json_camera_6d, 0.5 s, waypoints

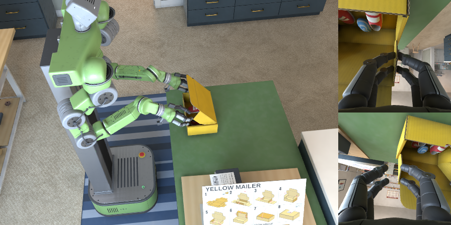R 94 27 1746, 86 25 44, -19 -64 74, 26, tips 19 -21 147, 18 21 147, -18 21 146, -18 -21 147. L 131 -151 1923, 88 21 41, -13 -75 65, 0, tips 18 10 146, 18 -4 146, -18 -7 146, -18 8 146. Base. Camera 2350, -5 -63 -78
{"right": {"position": [0.094, 0.027, 1.746], "rotation": [-0.469, 0.726, 0.504, -0.195, -0.641, 0.743], "gripper": 0.026, "thumb": [0.019, -0.021, 0.147], "index": [0.018, 0.021, 0.147], "middle": [-0.018, 0.021, 0.146], "ring": [-0.018, -0.021, 0.147]}, "left": {"position": [0.131, -0.151, 1.923], "rotation": [-0.448, 0.628, 0.636, -0.126, -0.749, 0.651], "gripper": 0.000, "thumb": [0.018, 0.010, 0.146], "index": [0.018, -0.004, 0.146], "middle": [-0.018, -0.007, 0.146], "ring": [-0.018, 0.008, 0.146]}, "base": [0.000, 0.000, 0.000]}

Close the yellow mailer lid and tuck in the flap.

{"right": {"position": [0.057, -0.040, 1.727], "rotation": [-0.211, 0.971, -0.114, -0.619, -0.043, 0.784], "gripper": 0.026, "thumb": [0.019, -0.021, 0.147], "index": [0.018, 0.021, 0.146], "middle": [-0.018, 0.022, 0.146], "ring": [-0.018, -0.022, 0.146]}, "left": {"position": [0.131, -0.150, 1.923], "rotation": [-0.459, 0.626, 0.630, -0.126, -0.748, 0.652], "gripper": 0.000, "thumb": [0.018, 0.000, 0.141], "index": [0.018, 0.008, 0.140], "middle": [-0.018, 0.003, 0.141], "ring": [-0.018, -0.002, 0.142]}, "base": [0.000, 0.001, -0.001]}
